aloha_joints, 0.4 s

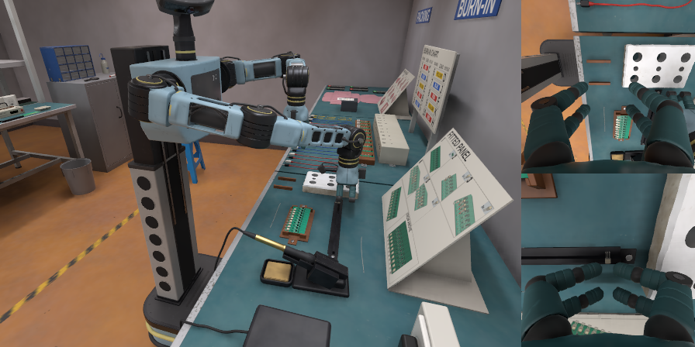R joints 78 -3 -96 41 83 -75 -44, 581 -6 19, 6 0 -100, 1 100 0, 11, tips 19 -14 109, 19 13 109, -19 14 109, -19 -14 109. L joints 96 40 -92 119 -86 89 79, 386 98 169, 0 0 -100, 100 0 0, 54, tips 19 35 131, 19 -35 131, -19 -35 131, -19 35 131. Torso joints 681. Base. Camera 551 -860 523, -26 86 -44, 96 29 -1
[1.671, 0.699, -1.604, 2.081, -1.494, 1.561, 1.381, 0.48, 0.019, 0.035, 0.131, 0.019, -0.035, 0.131, -0.019, -0.035, 0.131, -0.019, 0.035, 0.131, 1.358, -0.050, -1.674, 0.713, 1.454, -1.309, -0.772, 0.10, 0.019, -0.014, 0.109, 0.019, 0.013, 0.109, -0.019, 0.014, 0.109, -0.019, -0.014, 0.109, 0.681, 0.000, 0.000, 0.000]

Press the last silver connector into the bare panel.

[1.671, 0.699, -1.604, 2.081, -1.494, 1.561, 1.381, 0.49, 0.019, 0.035, 0.131, 0.019, -0.035, 0.131, -0.019, -0.035, 0.131, -0.019, 0.035, 0.131, 1.331, -0.065, -1.677, 0.677, 1.444, -1.288, -0.788, 0.11, 0.019, -0.014, 0.108, 0.019, 0.013, 0.109, -0.019, 0.013, 0.109, -0.019, -0.014, 0.109, 0.681, 0.000, 0.000, 0.000]
